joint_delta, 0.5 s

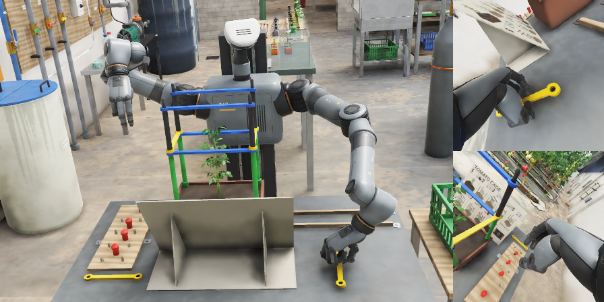R joints 91 121 -52 127 115 -77 27, 436 -330 396, -1 0 -100, 99 16 -1, 30, tips 17 24 124, 26 70 124, 6 70 125, -13 40 67. L joints 76 53 -86 49 139 -67 -82, 667 291 13, -1 0 -100, -17 98 0, 2, tips 16 -32 107, 25 -57 109, 6 -44 69, -13 -41 61. Torso joints 456. Base. Camera 1858 152 910, -91 -12 -40, -9 99 -8

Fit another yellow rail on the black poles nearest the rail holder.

R500502499502500502500501t500500500i500500500m500500500r500500500 L524551490576502509533499t503487494i499513492m500500496r500499496 B500500500
